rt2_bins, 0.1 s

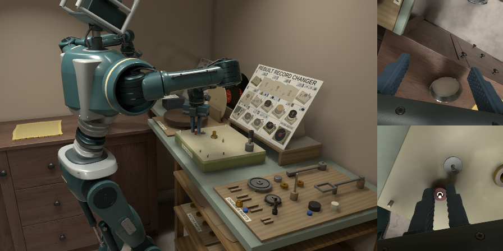R 423 -73 77, 0 0 -100, 48 -87 0, 17. L 308 330 252, 0 0 -100, -100 1 0, 80. Base. Camera -397 -1093 583, 57 75 -35, 80 -60 1

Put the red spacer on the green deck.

0 128 128 126 128 128 128 255 128 128 128 128 128 128 70 128 128 128
